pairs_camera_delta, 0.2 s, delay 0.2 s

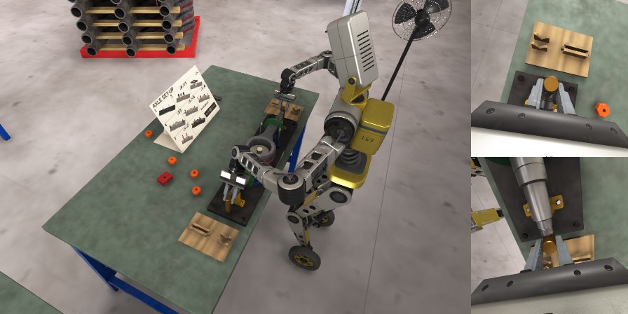R 268 -270 1606, 0 68 73, -90 -33 30, 25. L -26 176 1196, -23 92 31, -90 -32 29, 25. Base. Camera 1933, 1 -68 -74

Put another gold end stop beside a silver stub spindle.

R: position x=+1 y=+11 z=+13 rotation rx=+0.5 ry=+0.1 rz=-0.1 grip=-25 | L: position x=+0 y=+11 z=+13 rotation rx=+0.0 ry=-0.2 rz=+0.3 grip=-25 | base forward=+0 left=+0 turn_left=+0.0
